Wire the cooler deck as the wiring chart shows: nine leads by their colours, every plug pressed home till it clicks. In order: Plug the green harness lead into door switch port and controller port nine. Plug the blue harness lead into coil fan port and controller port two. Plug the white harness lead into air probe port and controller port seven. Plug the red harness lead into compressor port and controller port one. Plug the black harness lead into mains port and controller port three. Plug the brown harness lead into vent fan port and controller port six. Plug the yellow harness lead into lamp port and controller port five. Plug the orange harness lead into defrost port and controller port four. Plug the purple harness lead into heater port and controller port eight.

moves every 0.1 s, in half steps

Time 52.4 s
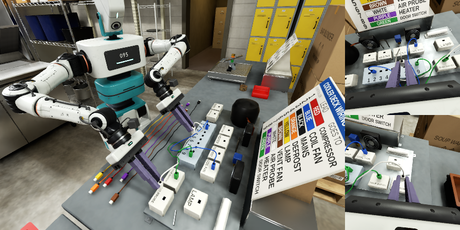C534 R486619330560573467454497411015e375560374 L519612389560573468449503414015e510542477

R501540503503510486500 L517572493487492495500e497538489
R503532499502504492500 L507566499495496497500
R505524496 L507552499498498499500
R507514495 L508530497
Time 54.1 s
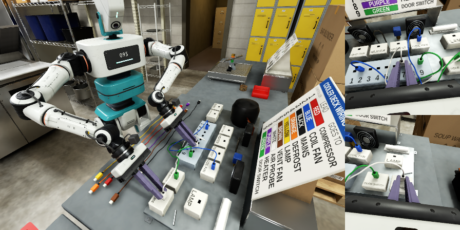C534 R488631329563569464451500413015e376567375 L522631388563570465452500413015e509555474

R500530500 L500530500
R500532500 L502530501
L500524500
Le498502499
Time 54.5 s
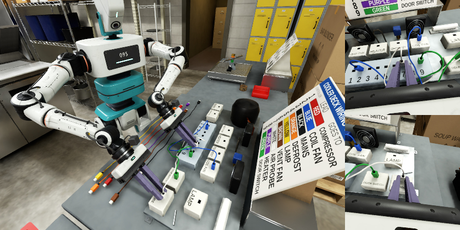C534 R488632329564568464451500413015e376568375 L522632388563569465452500413015e508556474

hold
hold
R500516500e505492498 L500514500
R500508500 L500506500
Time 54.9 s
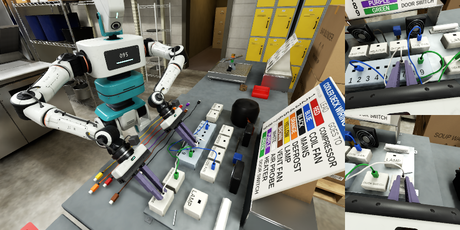C534 R488632329563569465451500413015e376567375 L522632388563570465452500413015e508555474

R500504500 L500502500
R500500500502500501510 L500500500501500503510
R500500500502500501503 L500500500502500501503
hold
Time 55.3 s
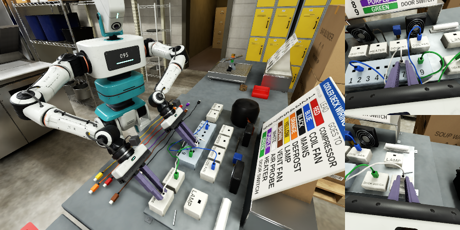C534 R488632329563570465451501413023e376567374 L522632388562571466451500413025e509555474

R497496501 L496496503
R493490505 L493490505
R480476512499498502500 L480474512502502501500
R467464516496496507500 L466460518505504503500
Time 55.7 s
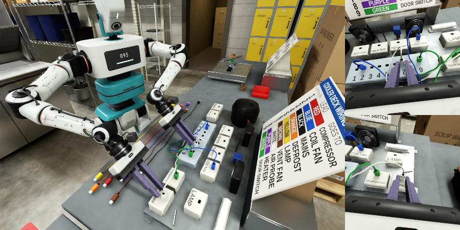C534 R485629330562571466452499412018e373565374 L519628390561572466450501413018e509553475

R463458519494490515500 L456450524513510505500e503456506
R465462520495484522500 L454448528523516508500e503452508
R467464519494480529500 L457452534529520509500e505456512
R467468519493478530505 L458458541531522509505e508462515
